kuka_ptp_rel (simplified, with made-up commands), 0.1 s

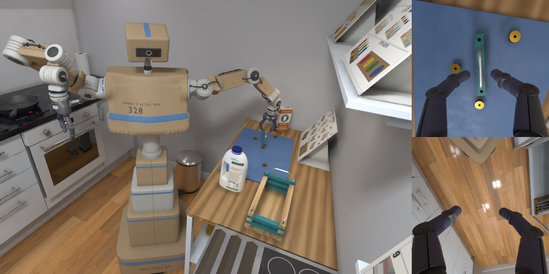R joints 150 45 -118 124 -84 42 123, 294 -311 331, 1 0 -100, 80 61 0, 62, tips 0 -40 146, 0 39 147. L joints 38 114 -119 65 -26 34 -49, -133 776 96, -21 8 -98, 35 94 0, 33, tips 0 25 146, 0 -24 146. Torso joints 537. Base. Camera 1212 69 837, -85 18 -50, 16 98 7

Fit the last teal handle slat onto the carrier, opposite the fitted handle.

L: GRIP(32.9)
